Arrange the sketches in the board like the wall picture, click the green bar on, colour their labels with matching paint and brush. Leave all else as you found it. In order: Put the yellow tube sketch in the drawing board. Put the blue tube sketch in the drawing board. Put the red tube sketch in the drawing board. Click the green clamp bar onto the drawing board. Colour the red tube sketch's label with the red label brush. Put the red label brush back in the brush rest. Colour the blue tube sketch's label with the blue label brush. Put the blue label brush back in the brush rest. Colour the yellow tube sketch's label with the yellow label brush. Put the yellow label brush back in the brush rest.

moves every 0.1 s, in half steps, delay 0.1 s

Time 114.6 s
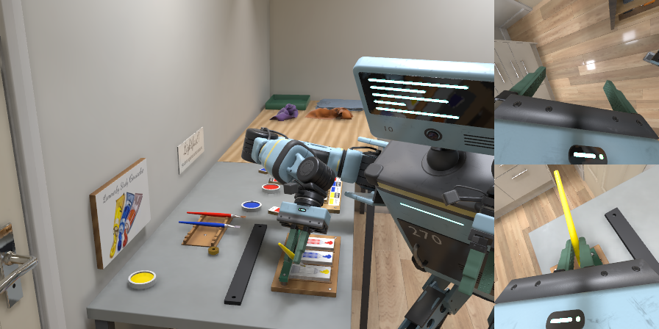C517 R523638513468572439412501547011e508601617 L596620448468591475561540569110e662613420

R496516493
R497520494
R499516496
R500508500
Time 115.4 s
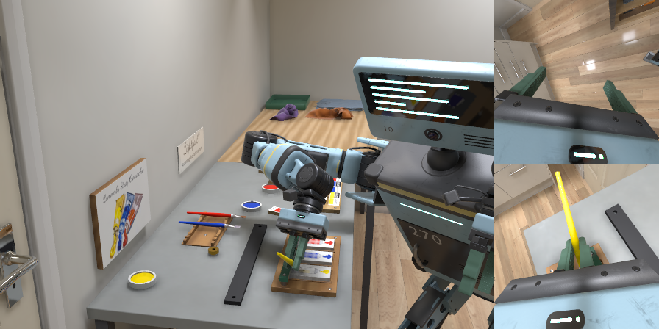C517 R523642514468573439411500546011e508603617 L596620448468591475561540569110e662613420

R504502504
R498502484
R495502473
R497502475
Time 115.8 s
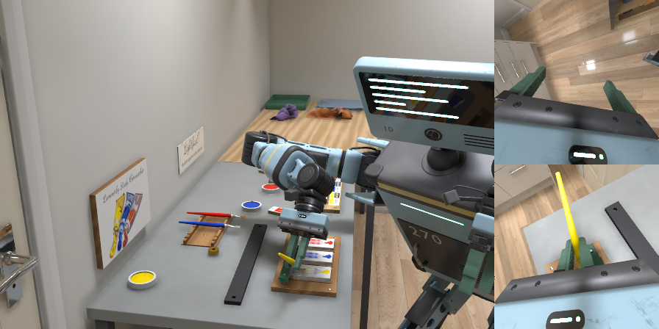C517 R523643514468573440411500546011e508603618 L596620448468591475561540569110e662613420

R501500493
R506500514
R507500524
R507502521
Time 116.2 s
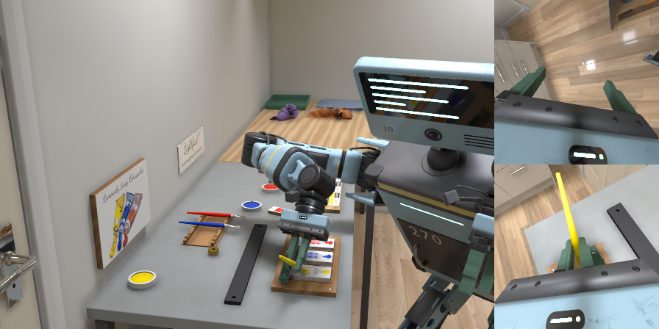C517 R524643514468573439411500546011e508603616 L596620448468591475561540569110e662613420

R503502503
R498504484e498494484
R495504473e497492477
R497502475
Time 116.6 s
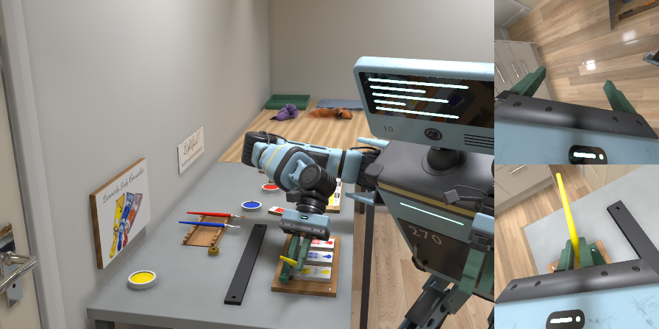C517 R524643513468573440411500546011e508603617 L596620448468591475561540569110e662613421

R501500493
R506500514
R507500524
R506502523
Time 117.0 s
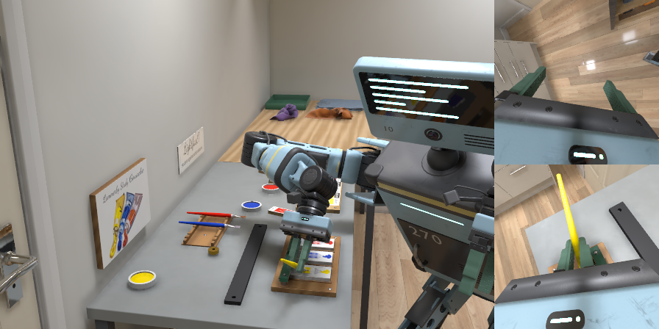C517 R525643513468573439411500546011e508603615 L596620448468591475561540569110e662613420

R503502503
R500502483
R497502472
R497502475
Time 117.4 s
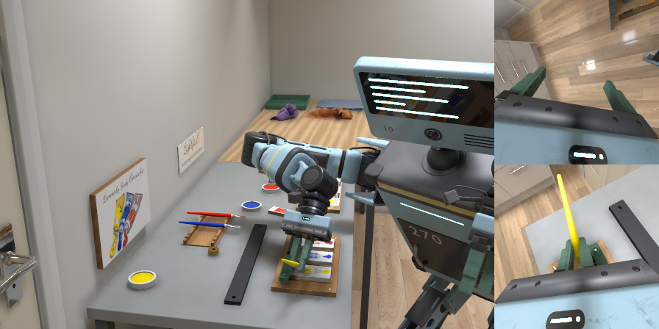C517 R525644513468573439411500546011e508603616 L596620448468591475561540569110e662613420

R500502494
R506500514
R509502525
R506502523
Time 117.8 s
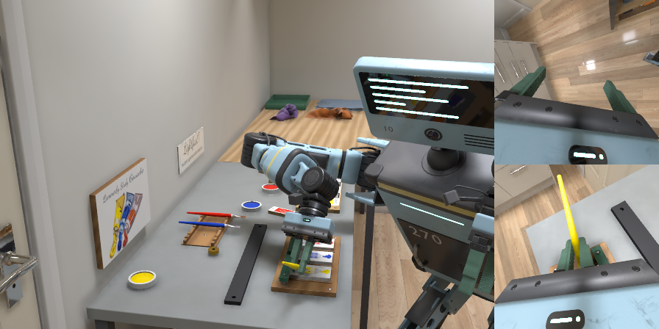C517 R526644513468573439411500546011e507603614 L596620448468591475561540569110e662613420

R503502503
R500502483
R498502473
R497502475
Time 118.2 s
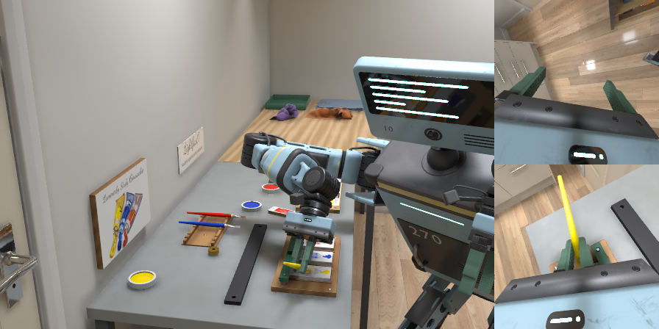C517 R526644512468573440411500546011e507604614 L596620448468591475561540569110e662613420

R500500494
R504500515
R507500524
R507502521
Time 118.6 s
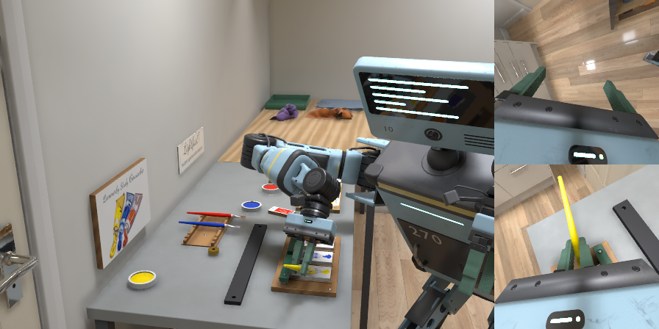C517 R527645512468573439411500546011e507604613 L596620448468591475561540569110e662613420

R503502503e503492500
R498502482
R495502470
R495502470
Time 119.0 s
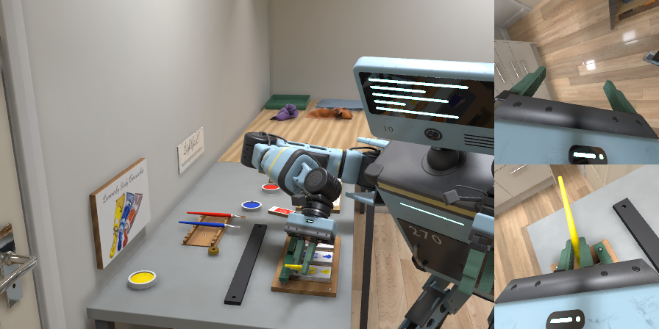C517 R527645511468573439411500546011e507603613 L596620448468591475561540569110e662613420

R497494480
R498488493
R500484500
R500486500
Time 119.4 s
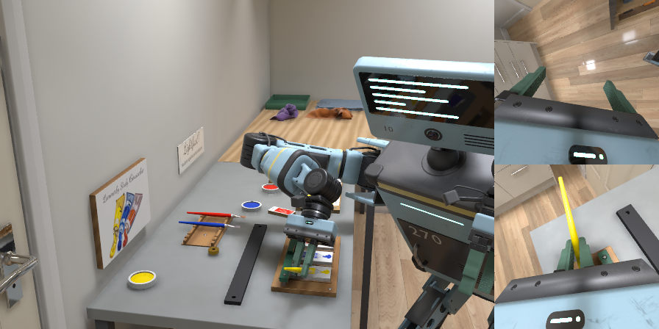C517 R526643508468573439411500546011e507602609 L596620448468591475561540569110e662613420

R500492500
hold
hold
R499486501
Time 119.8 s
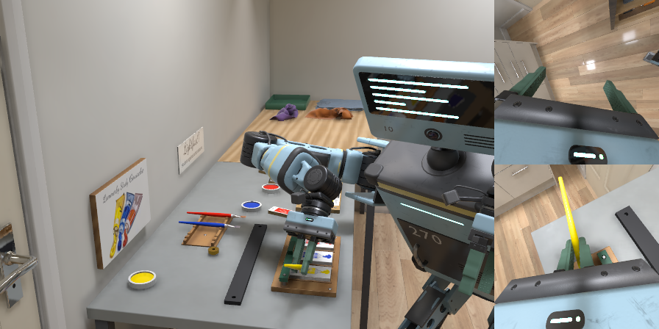C517 R526642508468573439411500546011e507601609 L596620448468591475561540569110e662613420

R493472504500502497500
R474464524504512490500
R453466549507522482500
R429480573510532476500
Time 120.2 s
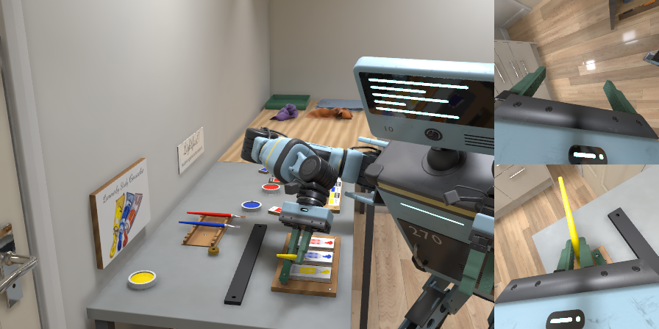C517 R523636512468575442414503551011e508599612 L596620448468591475561540569110e662613420

R417496589512540473500e514504578
R411504595512546473500e517506572
R411504598514548474500e517510563
R414508600514548477500e516514555
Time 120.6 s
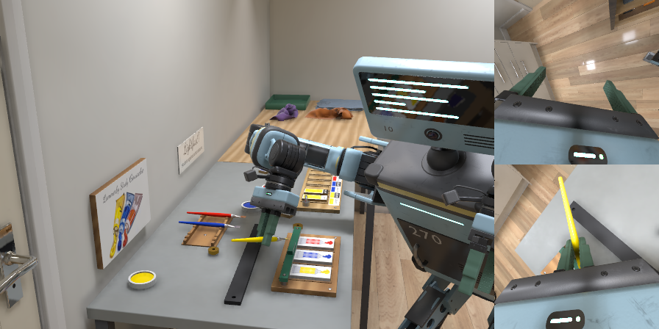C517 R505635531470586458436514575011e511600628 L596620448468591475561540569110e662613420

R415510605514550480500e518508548
R418512605514552483500
R422514606515552484500
R425520609517552488500
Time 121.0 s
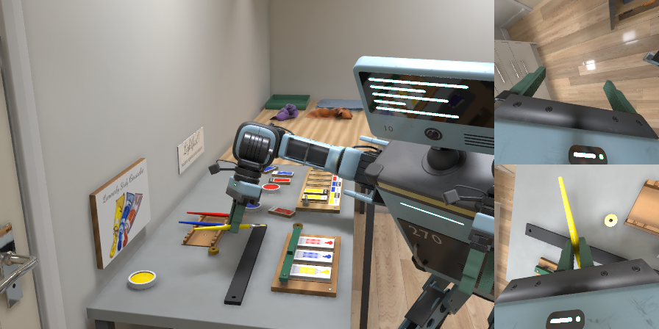C517 R487637554472593478471514595011e515603639 L596620448468591475561540569110e662613421

R425520609517552491500
R430522607517552494500
R435528599514548497500e510506518
R457540567510532498500
